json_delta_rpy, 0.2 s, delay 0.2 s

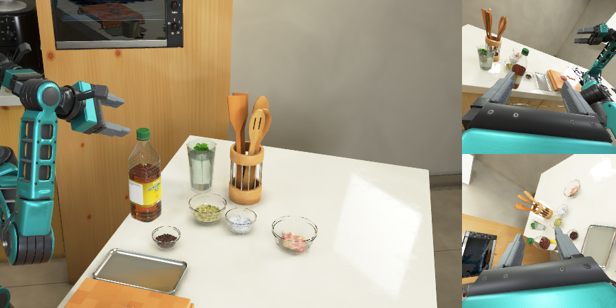R 195 -488 1334, 87 -12 -48, -44 -63 -64, 62. L 334 -65 1237, 6 -98 -21, -96 -11 25, 94. Camera -664 -1375 1877, 73 50 -46, 58 -82 3

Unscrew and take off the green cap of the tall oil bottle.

{"right": {"position": {"x": 13.1, "y": 5.2, "z": 4.6}, "rotation": {"roll": 4.6, "pitch": 4.4, "yaw": -4.3}}, "left": {"position": {"x": 10.2, "y": -37.9, "z": -26.1}, "rotation": {"roll": 0.1, "pitch": -2.6, "yaw": 2.4}}}
